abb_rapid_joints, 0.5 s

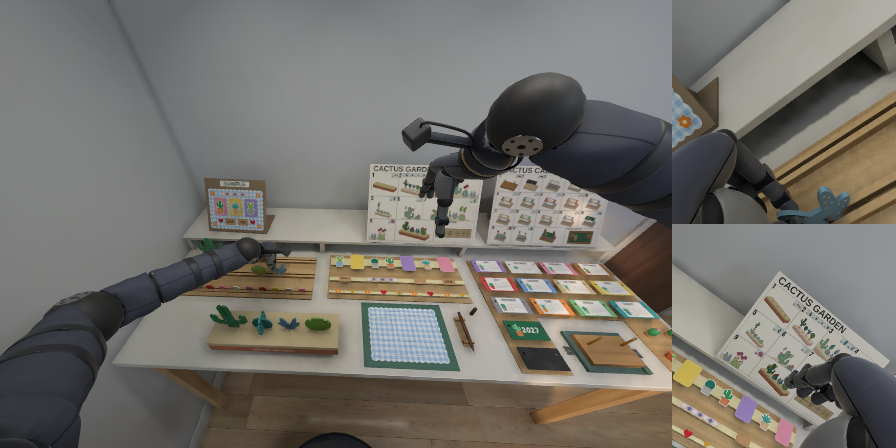R joints 100 46 -71 120 -107 98 -110, 487 -149 467, 0 0 -100, 100 0 0, 96, tips 15 -12 123, 21 106 124, 4 106 125, -13 107 122, -28 104 102. L joints 53 43 -75 79 34 -49 56, 635 278 74, 1 0 -100, -100 -9 -1, 0, tips 15 -38 124, 17 -53 126, 7 -44 71, -10 -40 63, -21 -39 57. Torso joints 809. Base. Head 5 41. Camera 135 7 728, 75 6 -66, 8 -100 0
T_ROB_R: MoveAbsJ [100.0,45.6,-71.0,120.5,-106.5,98.4,-109.5], vmax, fine, tool0;
T_ROB_R: g_MoveTo 96.0;
T_ROB_R: Set_thumb [14.9,-12.0,123.1];
T_ROB_R: Set_index [21.1,105.6,124.2];
T_ROB_R: Set_middle [3.9,106.3,125.3];
T_ROB_R: Set_ring [-12.5,106.7,121.6];
T_ROB_R: Set_little [-28.1,104.4,102.2];
T_ROB_L: MoveAbsJ [52.8,43.4,-74.6,78.7,34.4,-48.6,55.9], vmax, fine, tool0;
T_ROB_L: g_MoveTo 0.0;
T_ROB_L: Set_thumb [15.4,-38.3,124.2];
T_ROB_L: Set_index [16.5,-53.2,125.7];
T_ROB_L: Set_middle [6.7,-43.5,70.9];
T_ROB_L: Set_ring [-9.5,-39.8,62.6];
T_ROB_L: Set_little [-21.4,-39.4,56.5];
Set_torso [808.8];
Set_base [0.0,0.0,0.0];
Set_head [4.6,41.2];

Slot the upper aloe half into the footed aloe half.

T_ROB_L: MoveAbsJ [55.4,47.7,-75.8,88.3,42.8,-46.5,42.4], vmax, fine, tool0;
T_ROB_L: Set_thumb [15.4,-44.1,122.1];
T_ROB_L: Set_index [17.5,-46.4,123.5];
T_ROB_L: Set_middle [6.7,-43.6,65.9];
T_ROB_L: Set_ring [-9.5,-40.0,58.8];
T_ROB_L: Set_little [-20.9,-40.2,53.2];
Set_base [0.1,0.0,0.0];
Set_head [4.7,41.3];
